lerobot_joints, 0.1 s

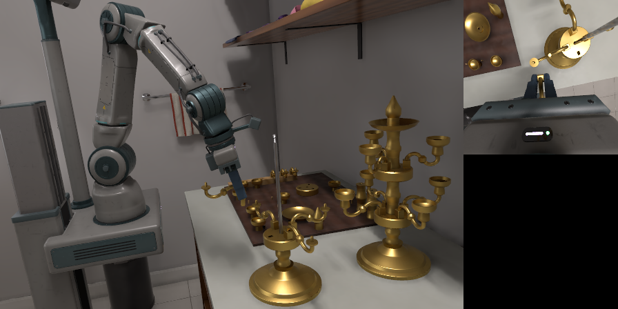R joints 10 10 -41 124 27 41 -61, 371 -284 191, 26 -2 -97, -16 -99 -2, 13. Torso joints 512. Base. Camera 209 -1083 479, 18 96 -23, 97 -21 -10
{"j1.pos": 10.5, "j2.pos": 10.5, "j3.pos": -40.8, "j4.pos": 123.9, "j5.pos": 27.5, "j6.pos": 40.5, "j7.pos": -61.0, "grip.pos": 12, "t1.pos": 511.8, "forward.pos": 0.0, "left.pos": 0.0, "turn_left.pos": 0.0}

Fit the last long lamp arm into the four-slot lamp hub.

{"j1.pos": 23.0, "j2.pos": 17.3, "j3.pos": -37.6, "j4.pos": 116.0, "j5.pos": 35.4, "j6.pos": 47.6, "j7.pos": -85.0, "grip.pos": 0, "t1.pos": 511.8, "forward.pos": 0.0, "left.pos": 0.0, "turn_left.pos": 0.0}
